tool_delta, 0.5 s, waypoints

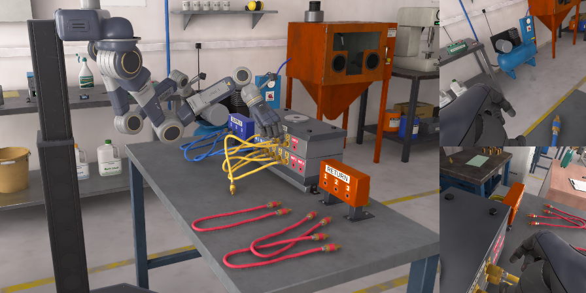R 200 425 1427, 33 91 25, 38 12 -92, 20, tips 15 23 125, 15 72 126, 6 44 72, -10 40 64, -22 40 57. L -95 462 1991, 38 91 14, 9 12 -99, 19, tips 15 -23 124, 15 -71 125, 6 -43 74, -10 -40 66, -21 -39 60. Base. Camera 1445, 0 31 95, 100 0 0

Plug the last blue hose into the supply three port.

R442511441505491426499t500500500i500500500m500499502r500500502l501500502 L544515583518504435501t500500500i500500500m500500500r500500500l500500500
